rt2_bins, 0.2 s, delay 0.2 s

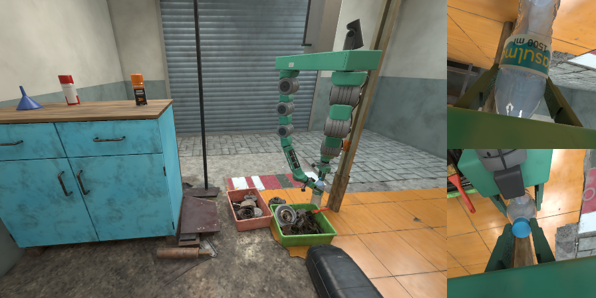R 278 48 280, 0 0 -100, 15 99 0, 30. L 281 48 189, 80 -15 -58, 18 98 -1, 77. Base. Camera -822 -992 1128, 24 88 -40, 96 -27 -1

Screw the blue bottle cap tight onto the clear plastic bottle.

0 127 128 126 128 128 57 206 128 128 128 128 128 128 78 128 128 128
